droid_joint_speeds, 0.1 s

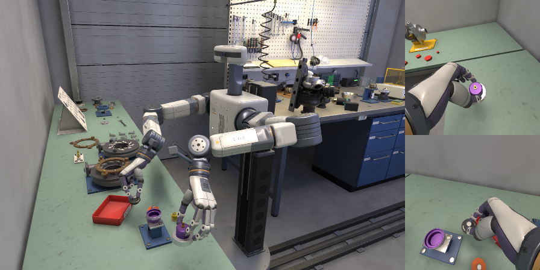R joints 86 -5 -91 73 -133 58 -73, 611 240 944, 5 54 -84, 100 -9 0, 5, tips 15 30 125, 16 56 126, 6 45 66, -10 41 59, -21 40 53. L joints -28 109 22 106 60 -80 139, 534 552 1009, 48 4 -87, 13 -99 3, 41, tips 16 -22 125, 21 -68 126, 4 -88 125, -12 -89 122, -27 -88 109. Torso joints 636. Base. Camera 767 1129 1503, -41 -84 -35, -90 43 2

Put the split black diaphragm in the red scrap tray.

[-0.11, 0.45, -0.07, 0.14, -0.04, -0.23, -0.10, 1.00, 0.000, 0.000, 0.000, 0.000, 0.000, 0.000, 0.000, 0.000, 0.000, 0.000, 0.000, 0.000, 0.000, 0.000, 0.000, -0.02, 0.02, 0.01, -0.01, 0.01, 0.01, 0.01, 0.72, 0.000, 0.000, 0.000, 0.000, 0.000, 0.000, 0.000, 0.000, 0.000, 0.000, 0.000, 0.000, 0.000, 0.000, 0.000, 0.000, 0.000, 0.000, 0.00]
